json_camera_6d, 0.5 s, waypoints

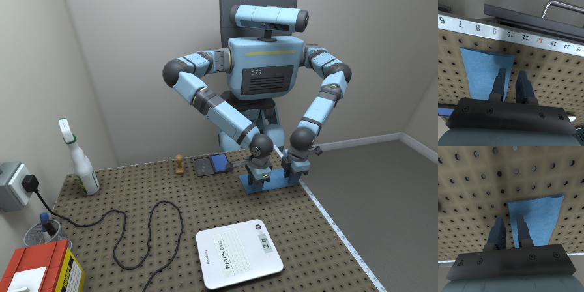R 132 140 844, -2 80 59, -30 -57 76, 22. L 272 118 870, -2 80 60, 25 58 -78, 22. Camera 651, 2 -81 -59
{"right": {"position": [0.132, 0.140, 0.844], "rotation": [-0.953, 0.169, -0.253, -0.304, -0.570, 0.764], "gripper": 0.022}, "left": {"position": [0.272, 0.118, 0.870], "rotation": [0.969, -0.130, 0.210, 0.246, 0.582, -0.775], "gripper": 0.022}}

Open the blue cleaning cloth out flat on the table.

{"right": {"position": [0.129, 0.142, 0.842], "rotation": [-0.969, 0.136, -0.209, -0.249, -0.578, 0.777], "gripper": 0.022}, "left": {"position": [0.269, 0.123, 0.873], "rotation": [0.969, -0.129, 0.211, 0.246, 0.580, -0.776], "gripper": 0.023}}
